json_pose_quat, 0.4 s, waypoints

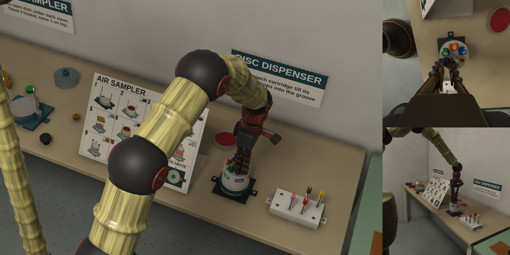R 657 132 922, -1 3 -100, 94 34 0, 13. Base. Camera -258 -481 2105, 53 49 -69, 71 -70 5
{"arm": {"position": [0.657, 0.132, 0.922], "rotation": [0.013, -0.572, -0.820, -0.010], "gripper": 0.013}, "base": [0.000, 0.000, 0.000]}

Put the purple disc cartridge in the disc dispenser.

{"arm": {"position": [0.657, 0.132, 0.918], "gripper": 0.023}}
